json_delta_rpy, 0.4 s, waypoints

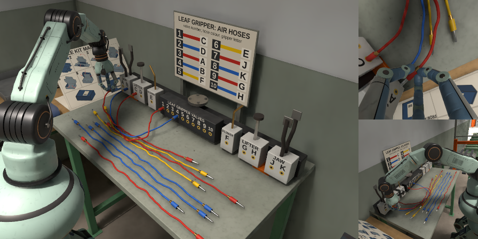R 475 372 81, 2 -16 -99, -46 88 -15, 5, tips 0 -16 146, 2 5 145, -8 5 143. Base. Camera -196 -812 752, 59 60 -54, 71 -70 0

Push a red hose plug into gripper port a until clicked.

{"arm": {"position": {"x": 32.2, "y": 35.7, "z": -22.0}, "rotation": {"roll": 0.6, "pitch": -3.2, "yaw": -16.8}, "grip": 0.06, "thumb": {"thumb_x": 0.0, "thumb_y": 20.3, "thumb_z": -10.9}, "index": {"index_x": -20.6, "index_y": -15.1, "index_z": -18.1}, "middle": {"middle_x": 18.9, "middle_y": -11.2, "middle_z": -13.9}}, "base": {"forward": -0.3, "left": -0.2, "turn_left": 0.0}}
